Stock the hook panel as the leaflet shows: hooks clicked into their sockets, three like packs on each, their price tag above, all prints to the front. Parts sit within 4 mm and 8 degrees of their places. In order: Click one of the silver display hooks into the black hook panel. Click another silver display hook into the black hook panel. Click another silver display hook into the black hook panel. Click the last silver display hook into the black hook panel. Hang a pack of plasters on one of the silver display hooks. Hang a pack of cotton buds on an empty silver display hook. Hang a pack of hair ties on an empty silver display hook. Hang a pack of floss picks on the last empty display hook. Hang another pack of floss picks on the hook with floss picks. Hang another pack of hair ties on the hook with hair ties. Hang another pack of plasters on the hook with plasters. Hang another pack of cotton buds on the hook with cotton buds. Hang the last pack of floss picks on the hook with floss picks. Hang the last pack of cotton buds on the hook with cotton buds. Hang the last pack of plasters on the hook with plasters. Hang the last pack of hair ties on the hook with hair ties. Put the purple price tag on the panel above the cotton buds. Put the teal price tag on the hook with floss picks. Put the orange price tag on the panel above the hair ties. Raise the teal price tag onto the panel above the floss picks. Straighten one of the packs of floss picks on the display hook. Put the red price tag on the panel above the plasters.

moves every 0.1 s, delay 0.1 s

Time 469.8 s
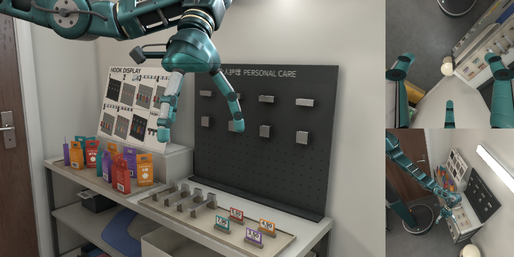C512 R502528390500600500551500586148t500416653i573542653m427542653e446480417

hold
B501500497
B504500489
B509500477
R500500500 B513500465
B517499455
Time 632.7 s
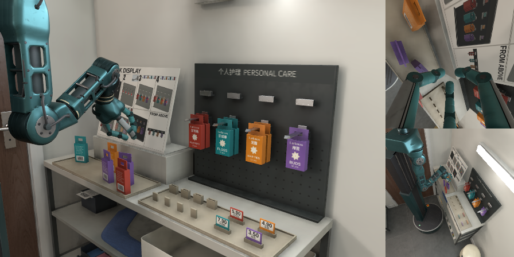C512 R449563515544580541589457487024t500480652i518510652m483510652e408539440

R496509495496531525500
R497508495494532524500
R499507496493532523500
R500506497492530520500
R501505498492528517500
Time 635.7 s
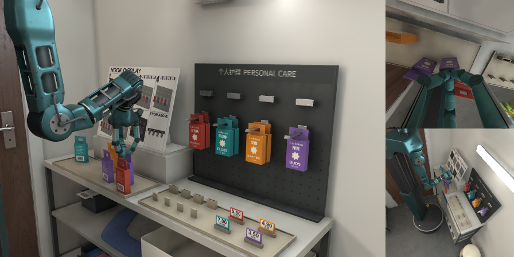C512 R445576511501600500554500416003t500493653i509505653m489506653e414539448

Rt500506497i494497496m507496496
Rt500509496i490494493m511493494
R500499500t500510495i489493493m513493493
R500491500i489494493
R501482500
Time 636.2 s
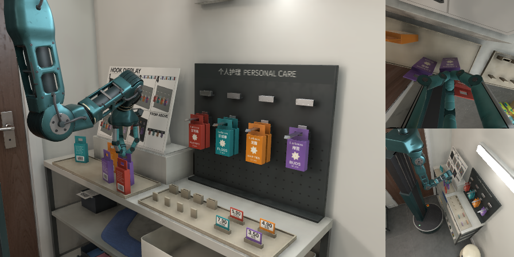C512 R445576511501600500554500416000t500494652i507504652m490506653e414539448

R504475499500500499500
R509474497499501497500
R519482492498503493500
R530492486496505489500
R542496479494507484500
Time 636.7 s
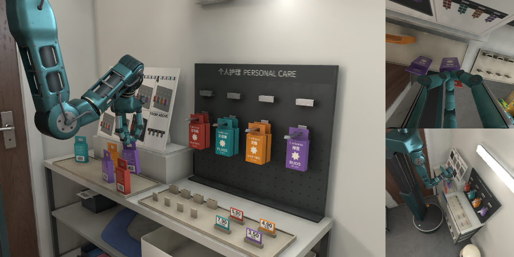C512 R451565509508600498552495415000t500494652i507504652m490506653e417538451

R551494472492507480500
R554490467491505478500
R555487464490503477500
R554483462488501478500
R551480460486499479500
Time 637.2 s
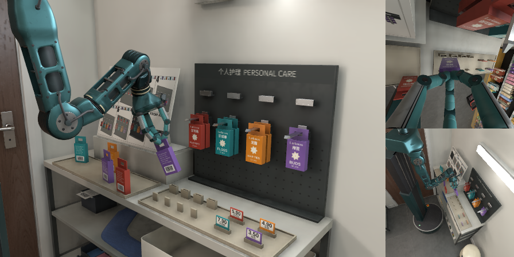C512 R479560492542589482536465413000t500494652i507504652m490506653e419538451

R549476459484496480500
R547474458482494481500
R545472457480491482500
R544470457477489484500
R543468456473487487500
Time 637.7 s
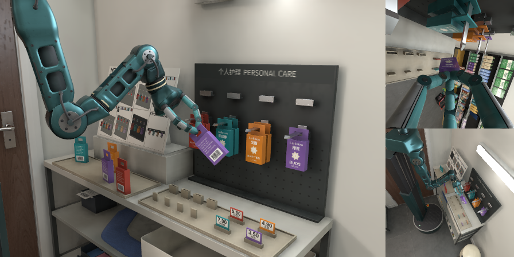C512 R506546469571561465527430433000t500494652i507504652m490506653e422538451

R541468457470485490500
R538471458468482495500
R536474461466480499500
R533480466466478504500
R531486470467477508500
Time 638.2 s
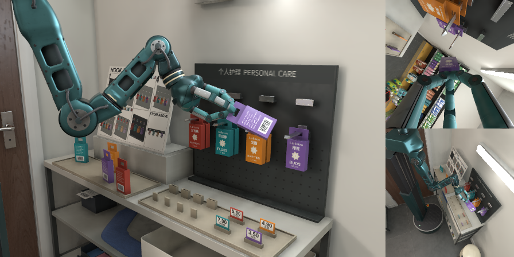C512 R527530447588532466531405490000t500494652i507504652m490506653e431536450

R528493474469477512500
R525500476470477515500
R522505479472477518500
R519509481474477520500
R517512482476477522500
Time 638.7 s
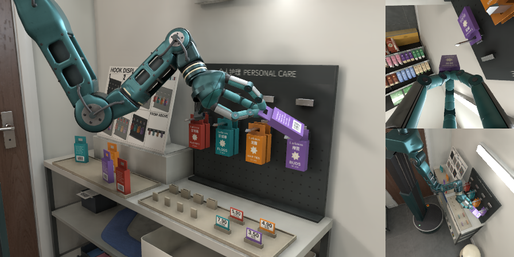C512 R541529434589543486543428555000t500494652i507504652m490506653e443532447

R515514484478476524500
R514515486481475526500
R512515488482475526500
R512514491484475526500
R512513496486474527500
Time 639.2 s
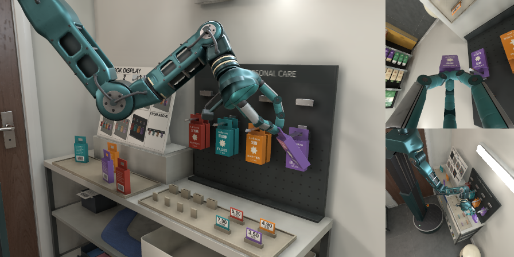C512 R548538427564576500530474592000t500494652i507504652m490506653e458524443

R512510501488473527500
R513508508490472526500
R513505516492473524500
R512503522494476521500
R510501524497481516500
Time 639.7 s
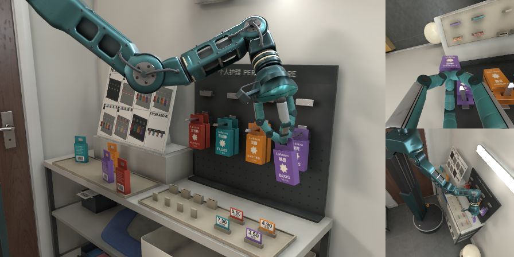C512 R553543430520598505487498599000t500494652i507504652m490506653e475509444

R507500522498486511500
R504500515499491507500
R501500508500495503500
R500499502500498501500
hold
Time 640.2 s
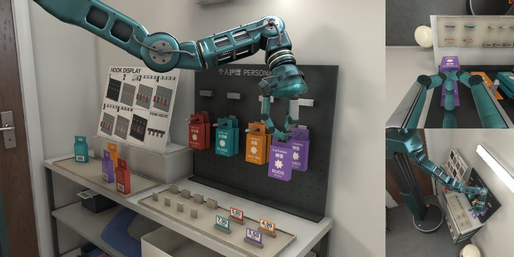C512 R556544439503600504468497595000t500494652i507504652m490506653e484497448

R500500500
hold
hold
hold
R501499501
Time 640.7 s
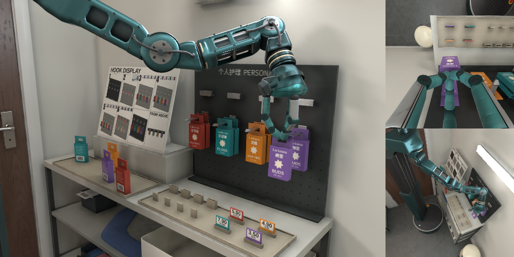C512 R556544439503600504468497595000t500494652i507504652m490506653e484497448

R502498503500501499500
R505498505500503498500
R506498508500503498500
R509497510500502499500
R510496512500501499500
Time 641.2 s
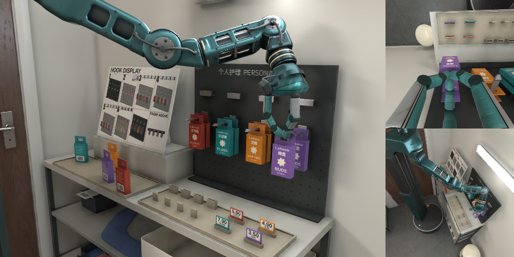C512 R558543441505600504471498596000t500494652i507504652m490506653e485495450

R511498512502500498500
R511500512504500496500
R510501510504500496500
R507501509504500496500
R505501506503500497500
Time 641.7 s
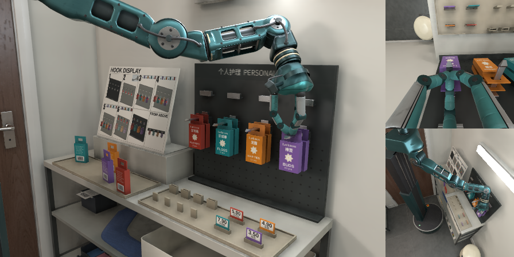C512 R564542447510599509472494596000t500494652i507504652m490506653e487489452

R503501504502500498500
hold
hold
hold
R501501500
hold
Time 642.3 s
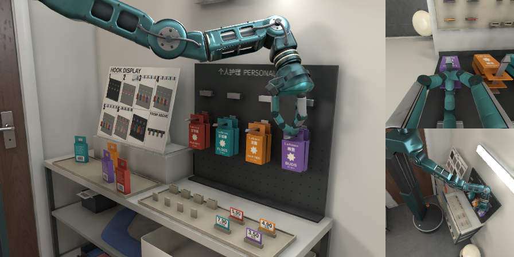C512 R565543449513599511471493596000t500494652i507504652m490506653e487489452

hold
Rt500507496i492495495m509495495
R501501500500500501500t500502499i497498499m503498499
Rt500499500i501500500m499500500
Rt500499500i501501500
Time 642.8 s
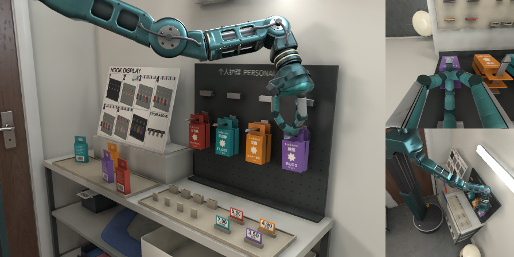C512 R565543449512599511472493596001t500494652i507504652m490506653e488488452

Rt500498500i502501500m499501499
Rt500497500i502501500m499501499
Rt500492500i505503500m496502499
Rt500488500i509505500m494504499
Rt500487501i509505501m496502500
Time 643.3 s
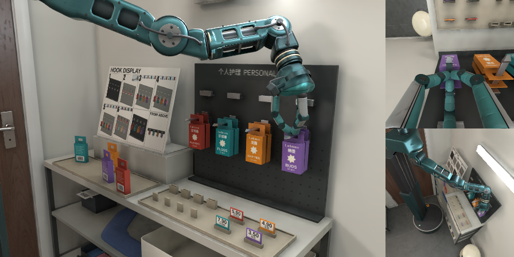C512 R565543449512599511472492596007t500491652i509505652m487507652e488487452

Rt500494500i509505501m499500500
Rt500500501i502501500
R500499500t500503500i499499500
R499499499
R499498499
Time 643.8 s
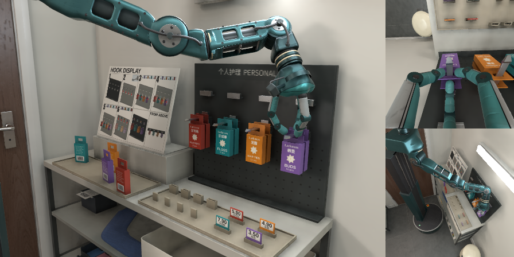C512 R565543449512599511472492596022t500481653i517510652m484509652e488488452

R499496499
R500492500
R499490499500499500500
R499490498500494501500
R498493497500487502500
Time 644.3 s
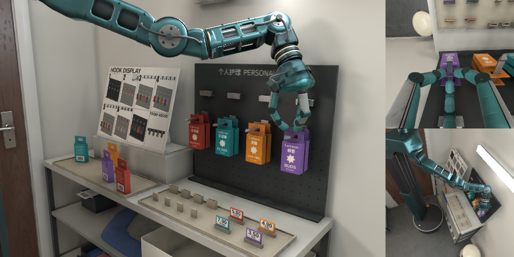C512 R565540449512599511471493595020t500482652i516509652m484509652e488488452

R497495496500478503500
R496497495499470503500
R496499494497465501500
R496501495496462500500
R496504497495461499500
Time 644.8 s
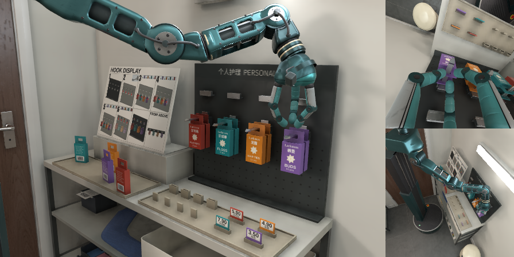C512 R563537446502599512433493574020t500482652i516509652m484509652e486493448

R497506499495464497500
R498507500495471497500
R499506501496479497500
R501507502498488498500
R502509503499495499500
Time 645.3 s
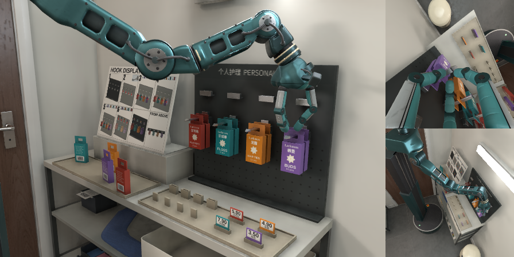C512 R562540446502600503403501525020t500482652i516509652m484509652e481502446

R504506504
R504503505
R505500506
R504501505i498499499
R503501504i496498499
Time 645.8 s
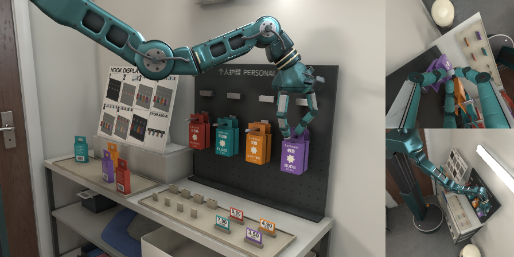C512 R563542447502600502402502521022t500482652i519511653m484509652e481501447

Ri495497499
Rt500502499i495497498m503498499
Rt500505498i494497497m506496497
R499499499t500503499i498499499m504498499
R496496497501500500500t500498501i502501501m498501501
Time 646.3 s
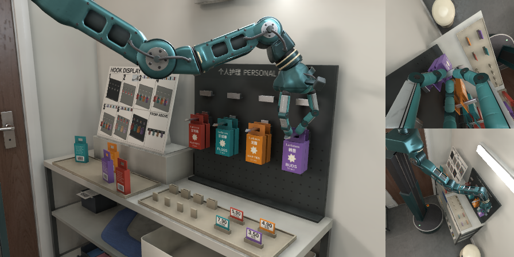C512 R564543449502600502402502521014t500484651i513507651m487508651e481500447

R492493496503500500500i504502502
R491493498505501500500
R494496500m498501501
hold
R500500501
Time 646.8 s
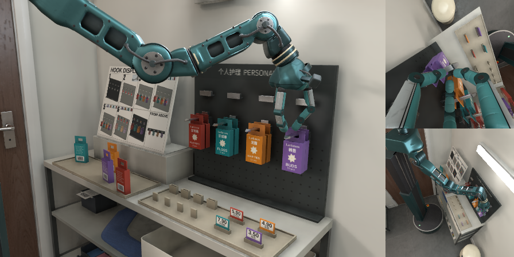C512 R561540448503600507402501522018t500482652i515509652m485508652e480503445

R500500500t500499500i501501500m499501500
R499499501501503499500t500497500i502501500m497501500
R497499502502507499500i502501500
R496498505504515497500
R494496507507524495500
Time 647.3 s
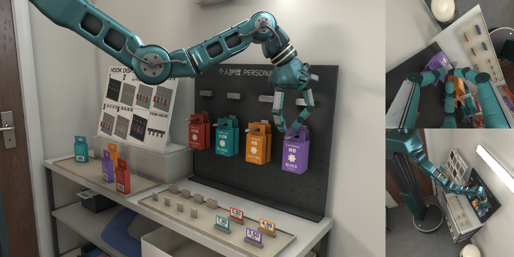C512 R560540448504600509404501527023t500480652i517510652m483510652e479504446

R493494510510532492500
R495490512512537488500
R497486514514538484500
R498482517516537482500
R498478520518535480500
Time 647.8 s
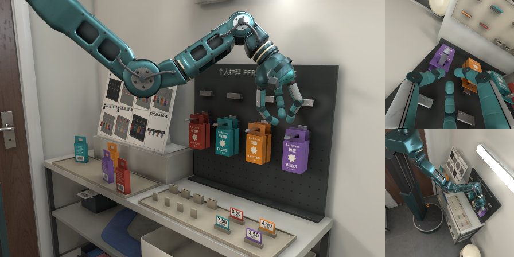C512 R559535454531593519435506576024t500479652i517510652m482510652e471513450

R499475522519533478500
R497471521520531476500
R494467520521529474500
R489464521523527473500
R485463524525524473500
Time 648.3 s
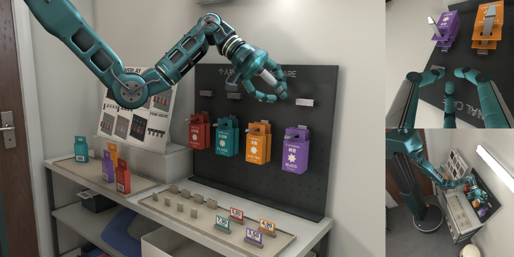C512 R558520464576563516489488599024t500479652i517510652m482510652e461520458

R479462525526522472500
R474462523528520472500
R468464522530518472500
R463465521531517473500
R458470522533515474500
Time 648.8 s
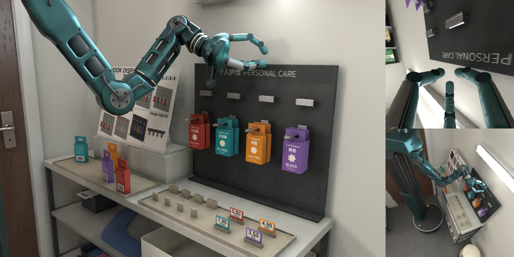C512 R546498476599512498509441580024t500479652i517510652m482510652e449526467

R454475524536512476500
R449482526538509478500
R446488529539507480500
R443498532540505484500
R442506535541503488500
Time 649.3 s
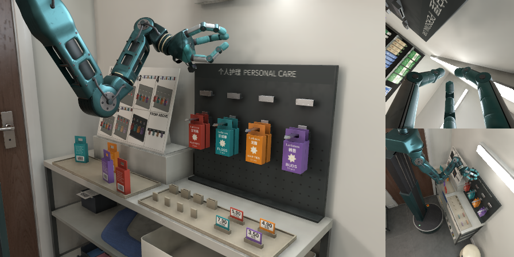C512 R520486489594480473488404525024t500479652i517510652m482510652e435529475

R442514540540500493500
R444521544537497498500
R446526546532495503500
R448529547527493507500
R449530547522491510500
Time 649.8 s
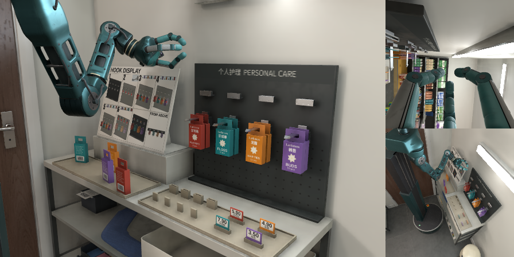C512 R489494510593495463479411459024t500479652i517510652m482510652e420530481

R449531547517490512500
R448533547512489514500
R448534546509489515500
R448534544505487516500
R448536542501486517500
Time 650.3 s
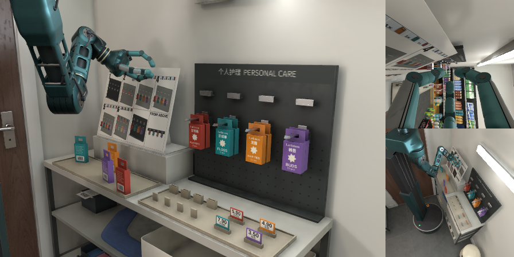C512 R461512535595525482506426433024t500479652i517510652m482510652e409528484

R447538539497485517500
R446539537494484518500
R445540533491483519500
R444542529489482519500
R445545525486480521500
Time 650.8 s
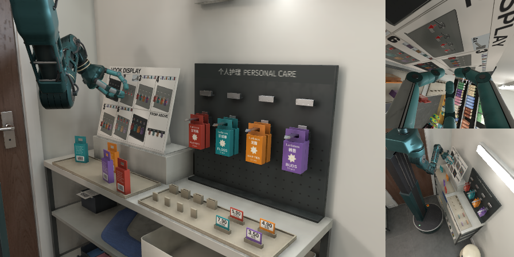C512 R432533555585553503545430445024t500479652i517510652m482510652e401525489

R446547522483478523500
R449548518481476527500
R453548513480475530500
R461541510483476533500
R468533508486479536500
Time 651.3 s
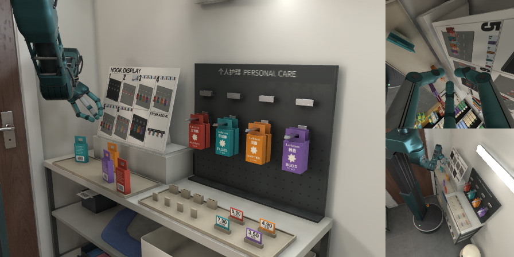C512 R403558565552585508585448491024t500479652i517510652m482510652e400519497

R477522506490484534500
R484511504495490528500
R491504503498495519500
R496502502499498510500
R498500501500499504500
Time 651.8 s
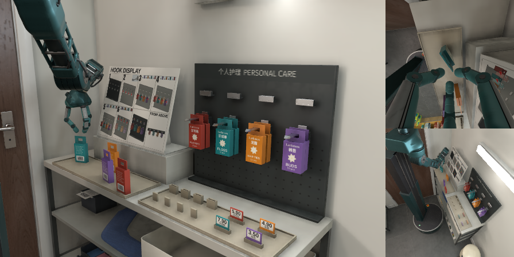C512 R390569568504600500598496520024t500479652i517510652m482510652e408513505

hold
hold
R502504501
R503509501
R502514501
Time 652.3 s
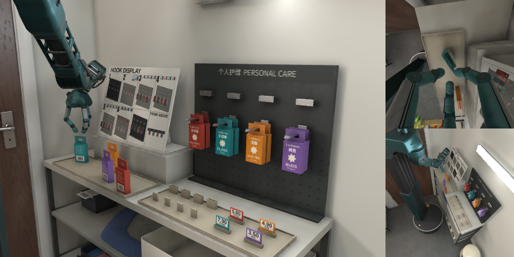C512 R389570568500600500598500521024t500479652i517510652m482510652e408512506

R502517501
R501513500
R500507500
hold
hold
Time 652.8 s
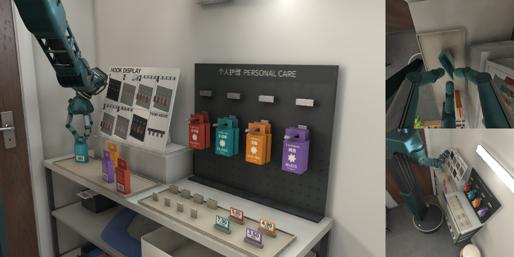C512 R390577568500600500598500521024t500479652i517510652m482510652e409511506

hold
Rt500505500i496498500m504498500
hold
Rt500505500i496498500m504498500
Rt500505500i496497500m504497500
Rt500505500i496497500m504497500
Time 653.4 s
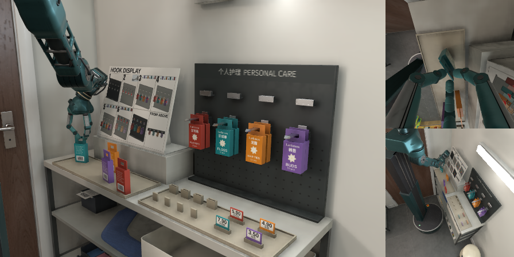C512 R390577569500600500598500521016t500484652i514508652m486508652e409511506

Rt500505500i496497500m505497500
Rt500505500i495497500m505497500
Rt500505500i495497500m505497500
Rt500499500i500500499m505497500
Rt500502499i496497498m503498498
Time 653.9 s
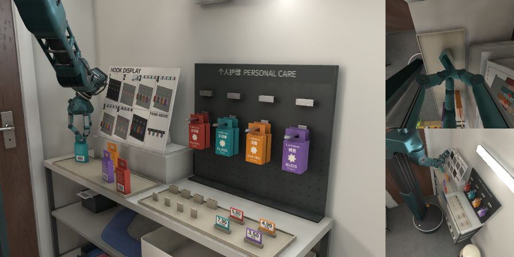C512 R390577568500600500598500521004t500491653i510506654m491505653e409511506

Rt500506497i491495495m507496496
Rt500509496i487492493m510494493
Rt500509495i486492492m511494492
R500495500
R500487500m510494494
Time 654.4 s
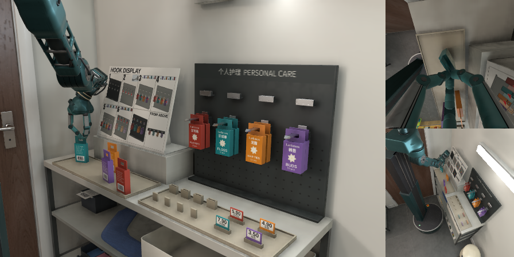C512 R390577569500600500598500521001t500492652i509505653m494504652e409511506

R500480500501498500500m510494494
R501475500502497500500
R501481500505494501500
R501496501510488502500
R500508502515481504500
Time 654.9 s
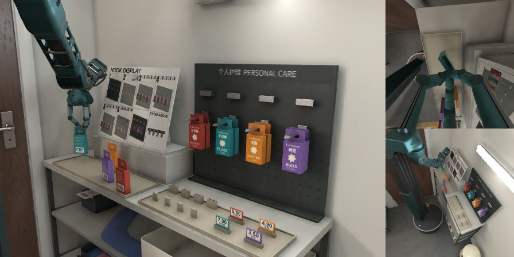C512 R390567569499600505597499525000t500493652i509505653m494504652e409513505

R499513501519475505500
R499511500523472505500
R501506500526472505500
R504499500528472506500
R506493498529472506500
